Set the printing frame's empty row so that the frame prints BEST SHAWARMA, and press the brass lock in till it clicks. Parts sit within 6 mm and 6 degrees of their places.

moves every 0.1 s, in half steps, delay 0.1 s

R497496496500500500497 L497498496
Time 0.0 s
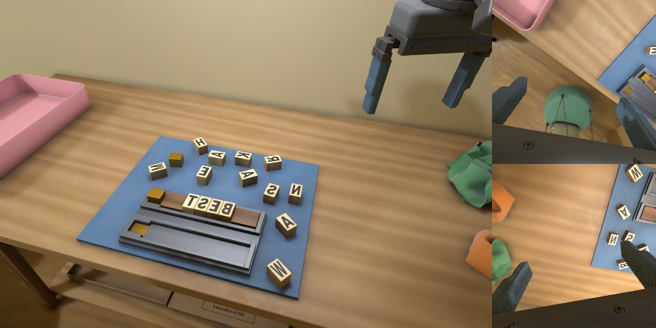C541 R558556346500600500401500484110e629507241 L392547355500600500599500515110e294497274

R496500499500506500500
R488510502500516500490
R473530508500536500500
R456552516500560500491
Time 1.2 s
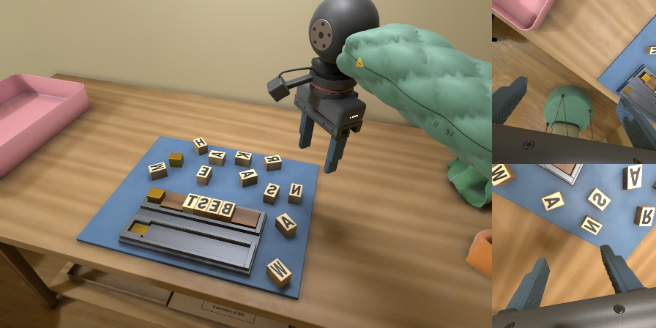C541 R531591358500600499463500593064e600549250 L392547355500600500599500516110e294497275

R437576525502590500500e419556528
R441574525502586500500e430544530
R452558517500568500500e441532527
R471532510500542500500
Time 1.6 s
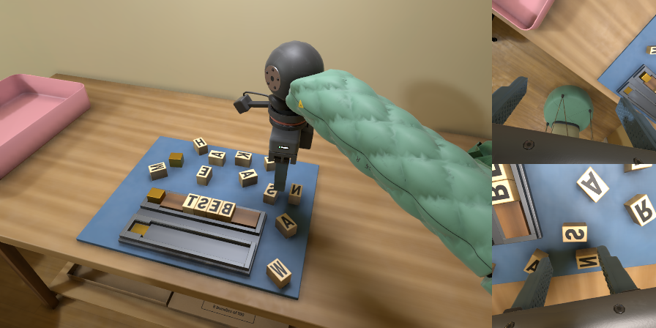C541 R518608363500600500525500597056e584561254 L392547355500600500599500516110e294497275

R482516503502522500500
R494504499502508500497
hold
R500496498
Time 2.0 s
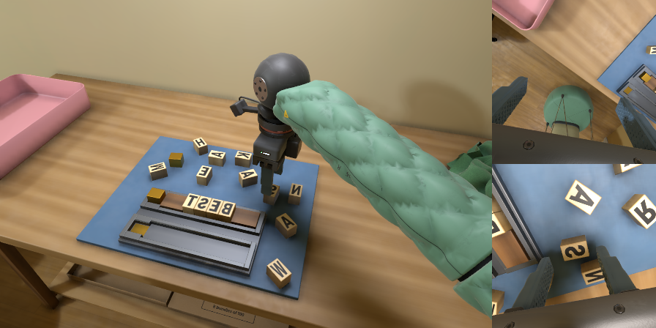C541 R515611364500600500539500592053e580564255 L392547355500600500599500516110e294497275

hold
hold
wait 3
R499492496
hold
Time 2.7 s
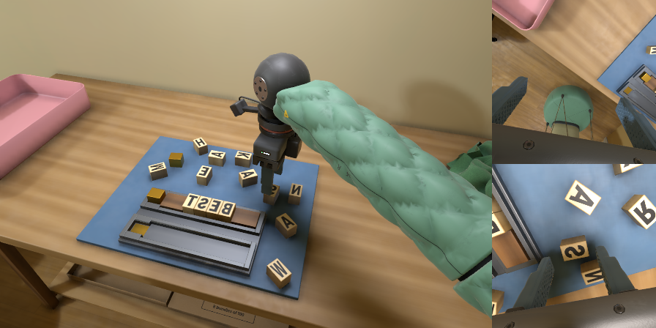C541 R515611364500600500539500592053e580564255 L392547355500600500599500516110e294497275

R499494496
hold
hold
R498506498
R498518500
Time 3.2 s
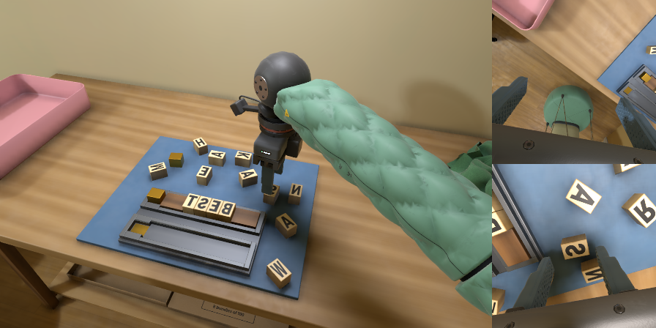C541 R515611364500600500539500592053e580564255 L392547355500600500599500516110e294497275

R498530500500502500500
R500536500
R500532498
R499518496
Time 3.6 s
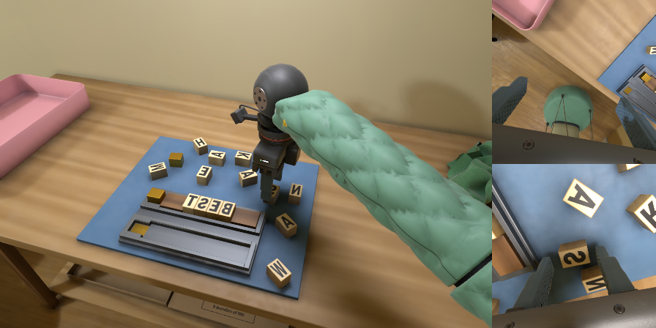C541 R515617365500600500539500592053e579565255 L392547355500600500599500516110e294497275

R497506496
R498500498
hold
R500496498500500500472
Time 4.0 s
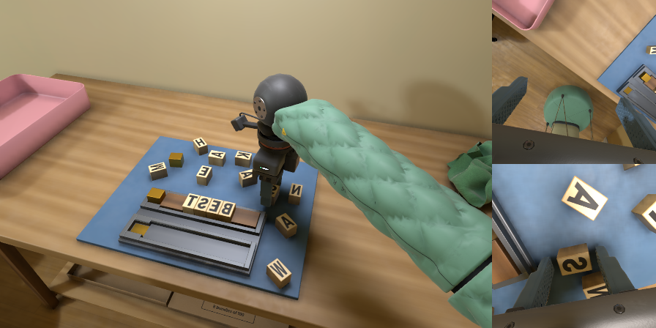C541 R515620365500600500539500592053e578565254 L392547355500600500599500516110e294497275

hold
hold
hold
hold
hold
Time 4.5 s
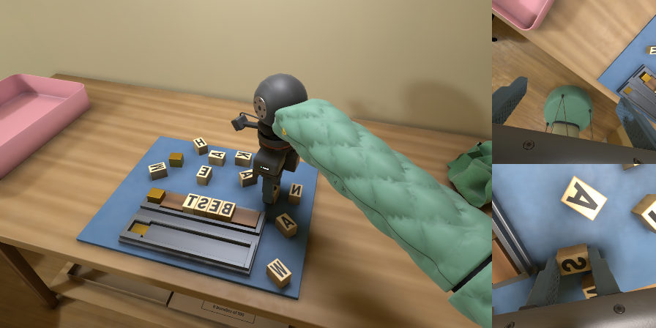C541 R515620365500600500539500592035e579565254 L392547355500600500599500516110e294497275

R498492498
R498480498
R500462498e492498513
R500444498e494494517
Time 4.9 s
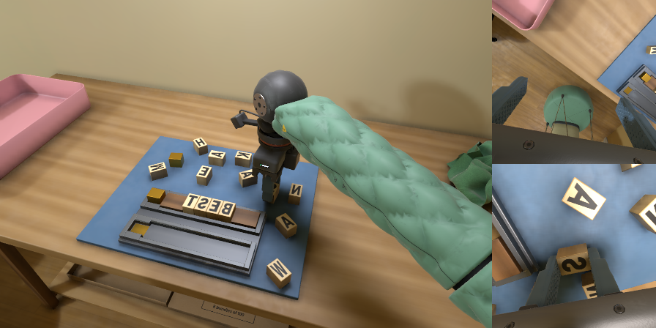C541 R515618365500600500539500592035e579565255 L392547355500600500599500516110e294497275

R497440496e497492519
R500452498e497492521
R500472498
hold
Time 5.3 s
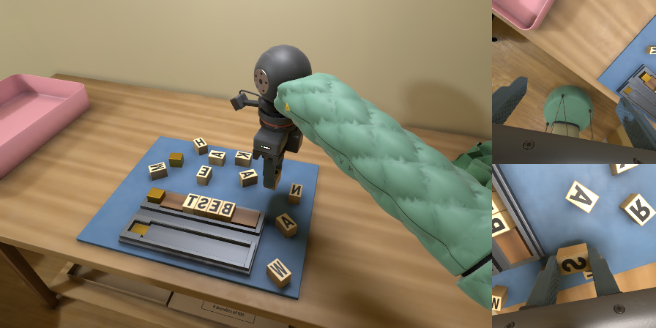C541 R515608364500600500539500592035e580563256 L392547355500600500599500516110e294497275

hold
hold
R494496487500498500500
R486494472
R474496445500494500500e524484497
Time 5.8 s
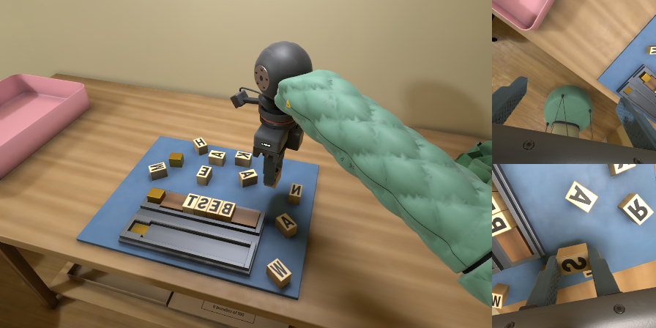C541 R515607364499600500539500592035e581563256 L392547355500600500599500516110e294497275

R464496420500492500500e533482487
R458496407500490500500e523496474
R453498400500488500500e507510467
R454498404500488500500e503512467
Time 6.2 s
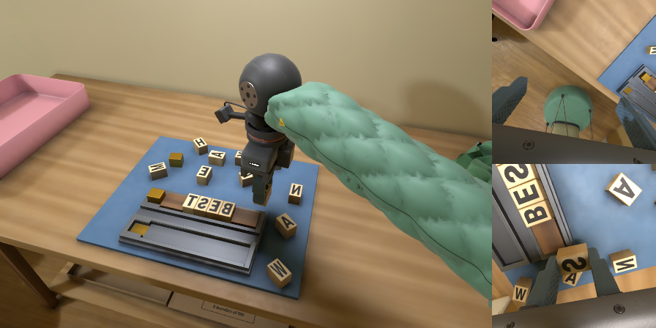C541 R508607350500600500534500594035e587561251 L392547355500600500599500516110e294497275

R459498413500490500500e500512472
R465502428
R474506447498496500500
R486514472
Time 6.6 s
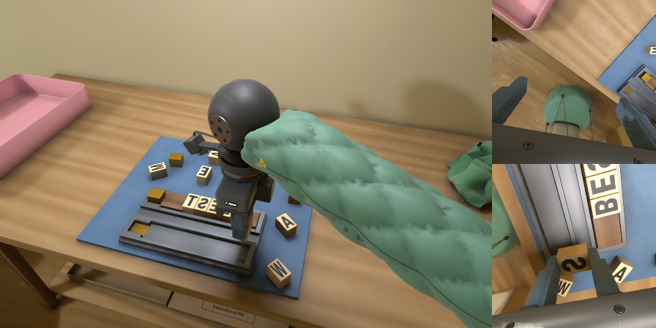C541 R500607332500600501528500596035e590563242 L392547355500600500599500516110e294497275

R494522489500498500500
R499526496
R500526498
R500522498
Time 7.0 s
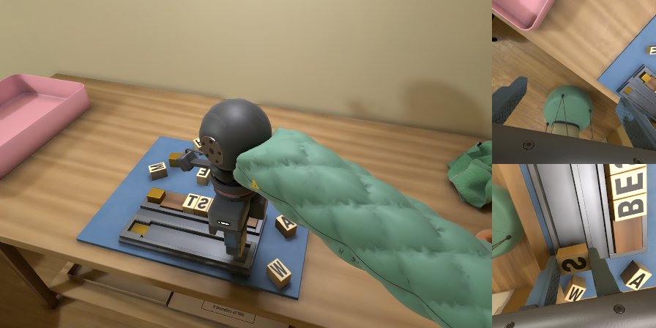C541 R498612328500600500526500597035e589563240 L392547355500600500599500516110e294497275

R500518498
R501512496
R503506495
R506500497
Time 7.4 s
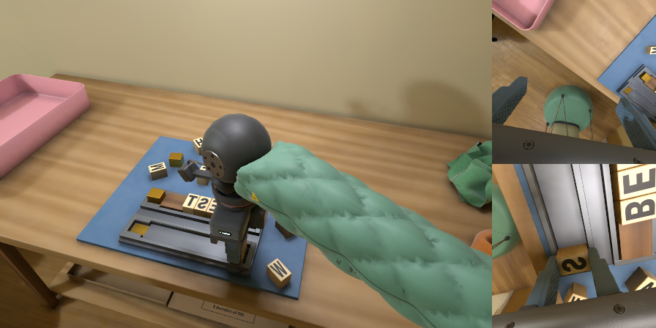C541 R498616328500600500526500597035e589564240 L392547355500600500599500516110e294497275

R508498497
hold
hold
hold
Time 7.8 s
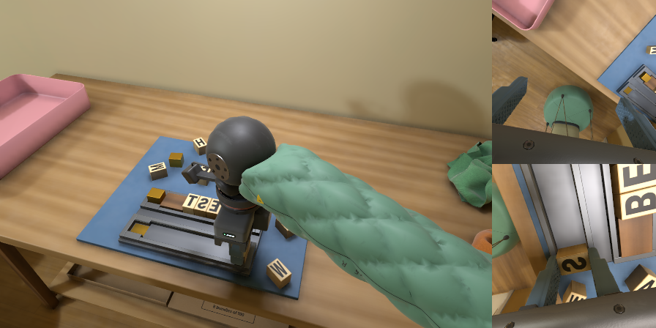C541 R500617328500600500526500597035e590563239 L392547355500600500599500516110e294497275

R498498498500500500512
hold
hold
hold
R499490496
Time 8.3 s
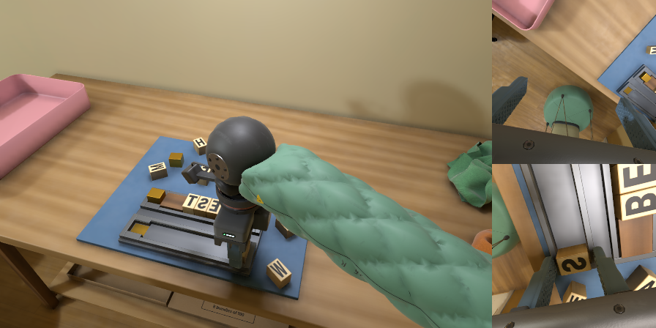C541 R500617328500600500526500597047e590564239 L392547355500600500599500516110e294497275

R499480496
R498468500500502500500e490504512
R497458507500506500500
R491458522500522500506
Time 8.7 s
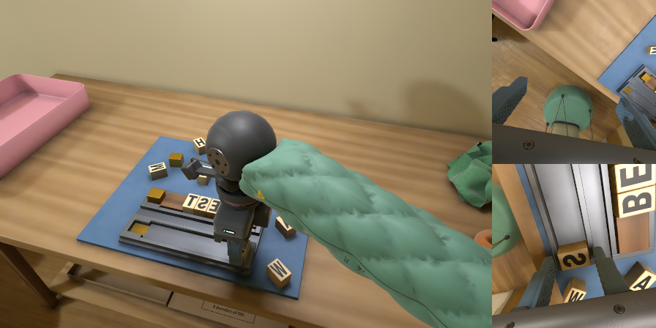C541 R500614328500600500527500596047e590563239 L392547355500600500599500516110e294497275

R483470549500544500500e465506554
R472486573500564498500e457498579
R467492594500582498500e440504588
R462496600500590500500e431506585
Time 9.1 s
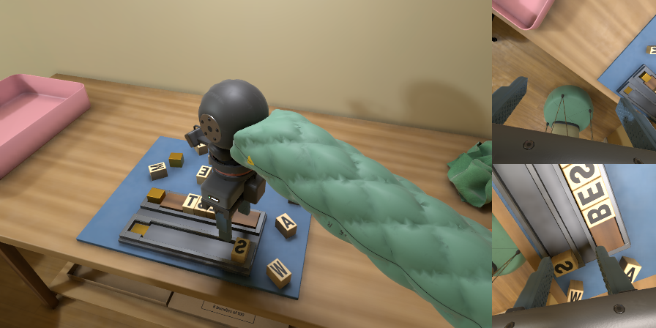C541 R496608337500600500553500585053e585563248 L392547355500600500599500516110e294497275

R462496602502592500500e434496590
R464494602502592500500e432494589
R462496600502594500500e423494584
R462496600502594500500e423488584
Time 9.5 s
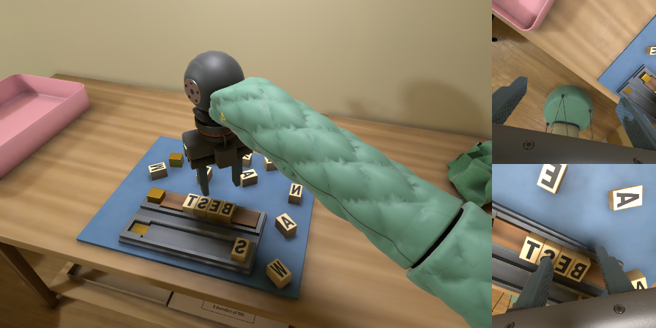C541 R489608360500600500594500534053e573563265 L392547355500600500599500515110e294497275

R463494604502594500500e415488583
R465498604502594500500e413484581
R463504604502594500500e404484579
R464506600502590500500e401482573
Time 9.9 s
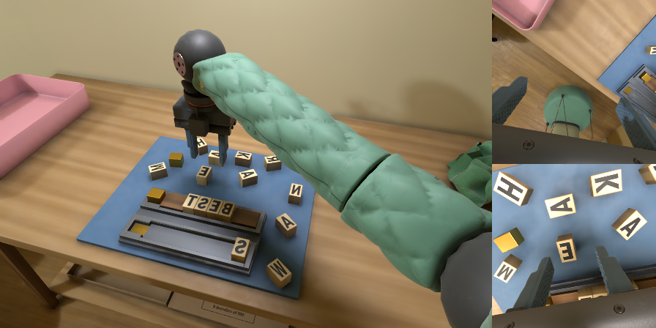C541 R481608381500600500595500467053e557561280 L392547355500600500599500516110e294497275

R467510590500584500500e409474570
R472508575502570500500e420474560
R485506549502546500500
R493504521502524500500
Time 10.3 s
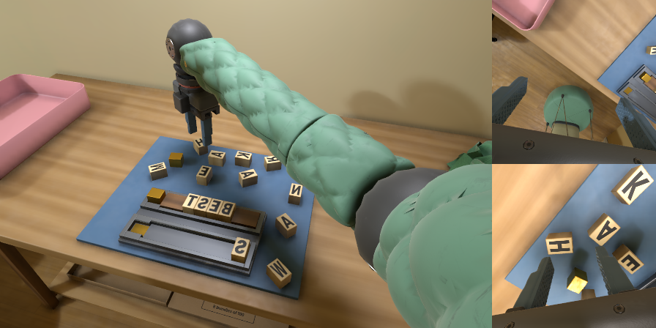C541 R474610401500600499560499420053e541557293 L392547355500600500599500516110e294497275

R499498506
L502496498
hold
hold
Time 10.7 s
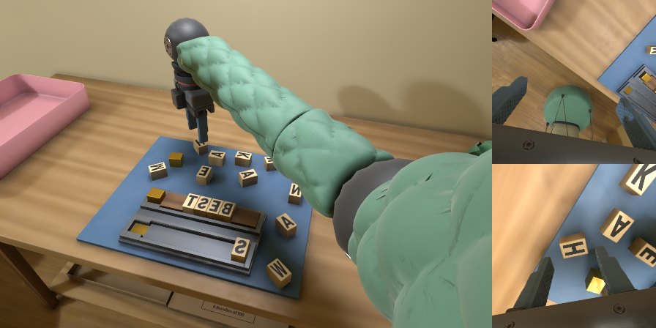C541 R473611404500600500551500414053e538556295 L392547355500600500599500516110e294497275

hold
hold
R502498500
hold
R502498498
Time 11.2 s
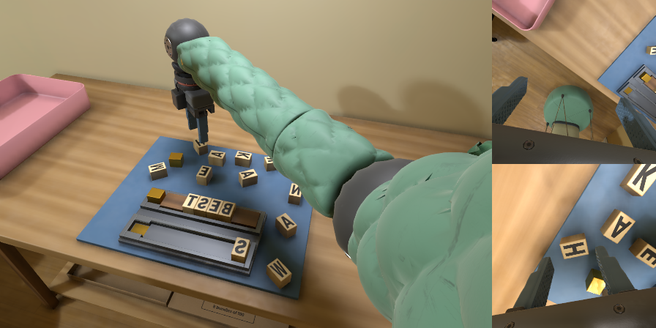C541 R473611404500600500551500414053e538556295 L392547355500600500599500516110e294497275

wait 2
R502506498
R502516498
R504528497
R504534497
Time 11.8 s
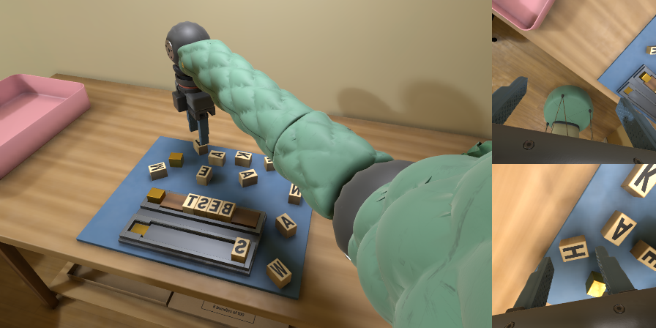C541 R473613404500600500551500414053e538557294 L392547355500600500599500516110e294497275

R502530498
R500518498
hold
hold
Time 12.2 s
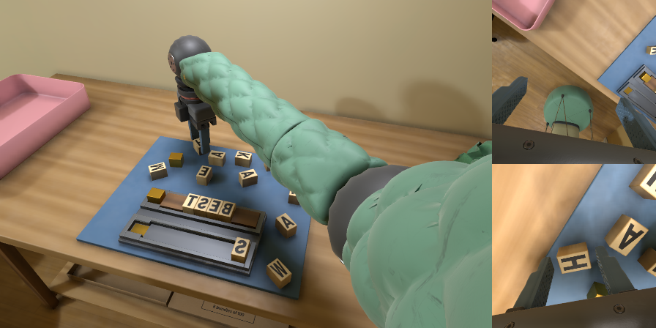C541 R473619404500600500551500414053e537558294 L392547355500600500599500516110e294497275

R500496498500500500472
hold
hold
hold
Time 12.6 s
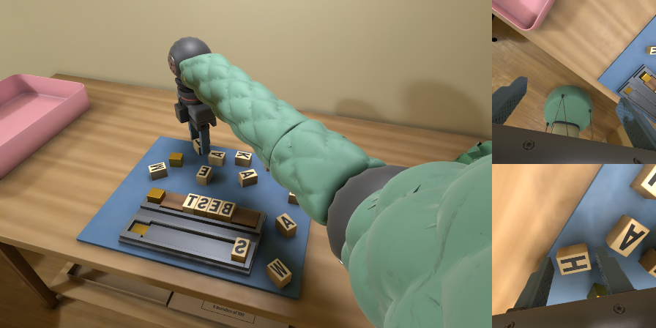C541 R473620404500600500551500414042e536558294 L392547355500600500599500516110e294497275

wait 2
R502496498
R502486498
R502472498
R502452498
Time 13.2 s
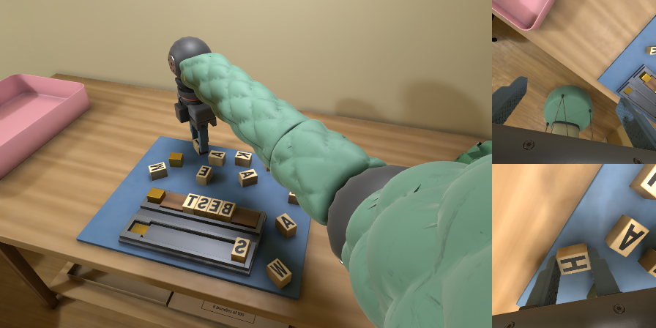C541 R473619404500600500551500414035e537558294 L392547355500600500599500516110e294497275

R502440498
R500444500
R500462498
R502480498
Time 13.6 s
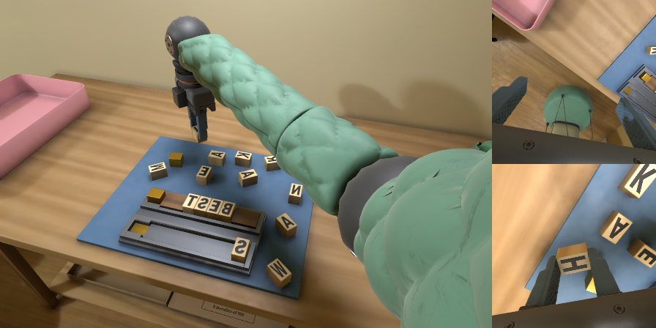C541 R473609404500600500551500414035e539555295 L392547355500600500599500516110e294497275

hold
hold
hold
R502496486500490500500
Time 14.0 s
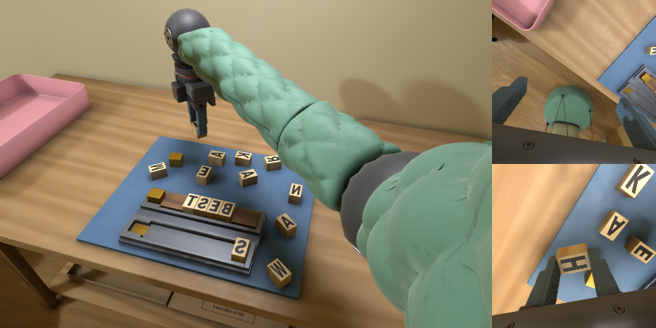C541 R473607404500600500551500414035e540555295 L392547355500600500599500516110e294497275

R508496469500474500500
R516496441500448502500e539506478
R522496416500426502500e562506467
R526500399500414500500
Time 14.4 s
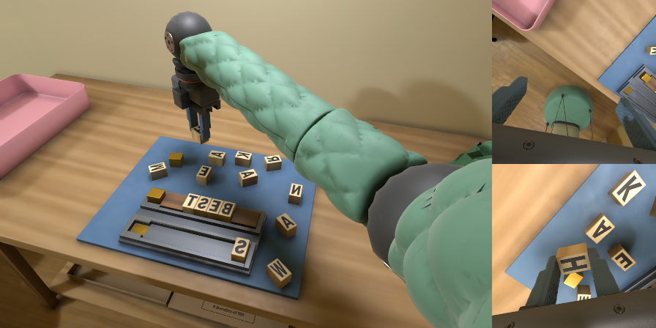C541 R475607396500600500572500430035e546556292 L392547355500600500599500515110e294497275

R529498395500408500500
R527498395498406500500
R527498395498406500500
R525500395498406500500
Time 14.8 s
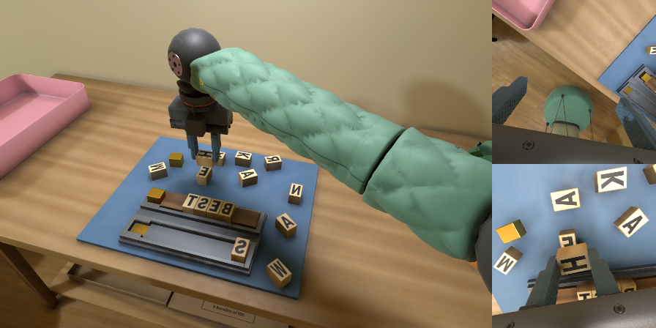C541 R481607374500600501599500490035e566554283 L392547355500600500599500516110e294497275

R527498395498406500500e572472467
R527498393498406500500
R525498393498406500500
R526496397498408500500
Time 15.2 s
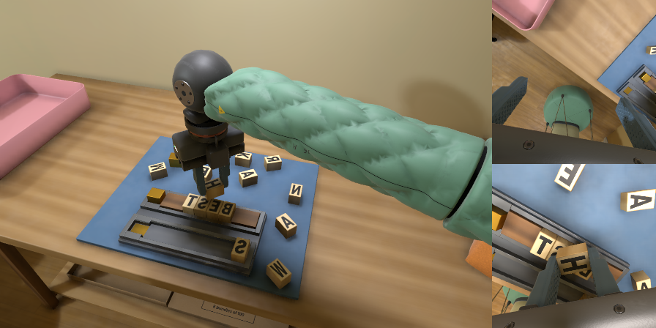C541 R487607353500600501584500555035e584547274 L392547355500600500599500516110e294497275

R524498402498412500500
R520500414500424500500
R516502431500440500500
R510512454498460500500
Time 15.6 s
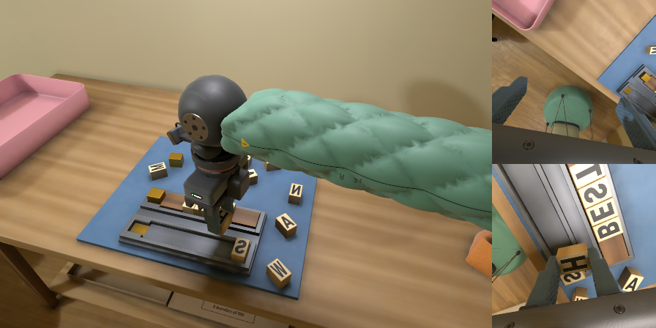C541 R492607334500600501538499592035e598538268 L392547355500600500599500516110e294497275

R503520479498482500500
R499526494
R500528498
R500526498
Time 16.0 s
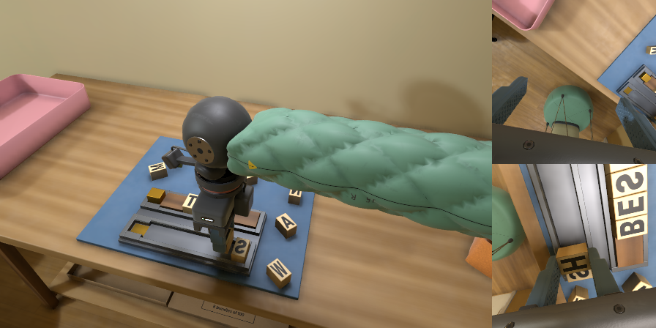C541 R493612330500600500526501596035e600537266 L392547355500600500599500516110e294497275

R500522498
R501516496
R503508495
R505502495
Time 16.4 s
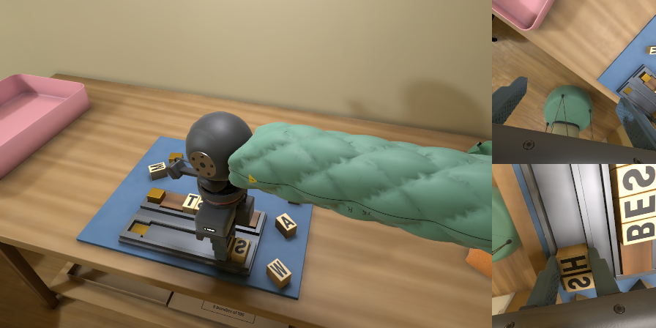C541 R493617330500600500527500596035e600538265 L392547355500600500599500515110e294497275

R506500497
R504500497
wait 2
R500496498
hold
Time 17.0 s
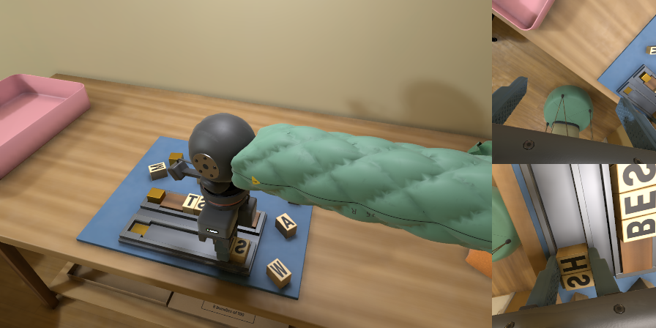C541 R494617329500600500527500596035e600538265 L392547355500600500599500516110e294497275

hold
R498498498
R498498498500500500512
hold
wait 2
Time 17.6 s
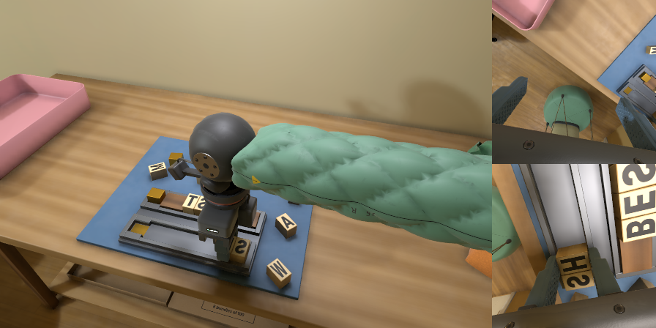C541 R494617329500600500527501596046e600538265 L392547355500600500599500516110e294497275

hold
R499490496
R501480496
R504468497502498500500
R506460501502494500507
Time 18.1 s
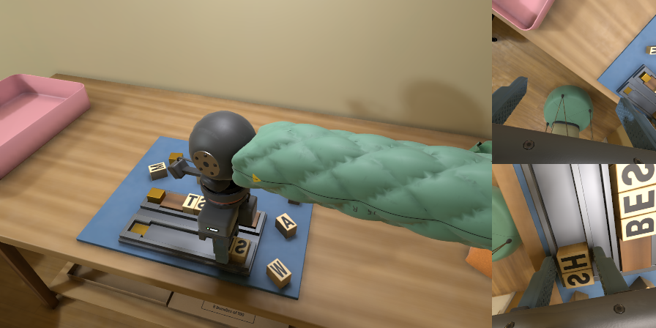C541 R494615329499600500527501596047e601537265 L392547355500600500599500516110e294497275

R520462509500480500500
R540472523500460500500
R564488535500440498500
R581500541500426498500
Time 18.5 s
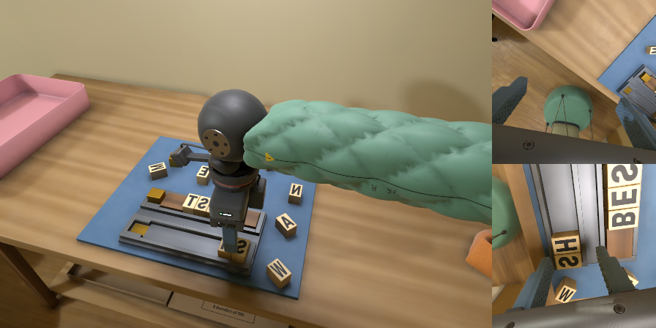C541 R499609332499600500512500599054e605531265 L392547355500600500599500516110e294497275

R585504544500424500500
R581508541500428500500
R559506532500444500500
R537504519500464500500
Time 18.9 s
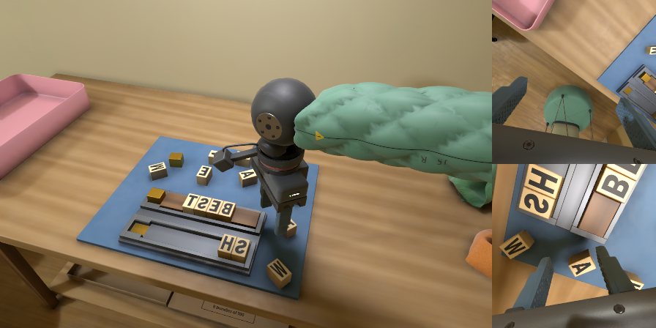C541 R516610341500600500460500592054e611521265 L392547355500600500599500516110e294497275

R515500508500482500500
hold
R500496498
hold
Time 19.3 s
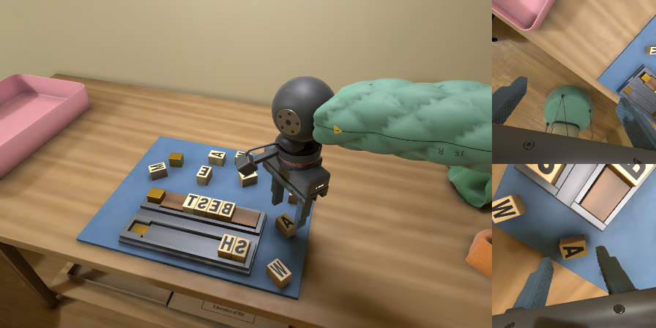C541 R521611344500600500445500583054e613519265 L392547355500600500599500516110e294497275

hold
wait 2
R495496497
hold
hold
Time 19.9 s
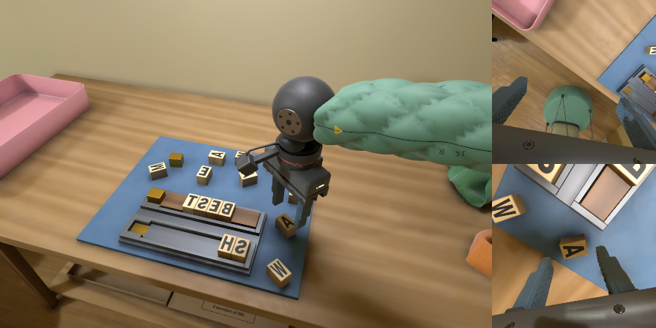C541 R521611344500600500445500584054e613519265 L392547355500600500599500516110e294497275

hold
R500506498
R500516498
R500530498
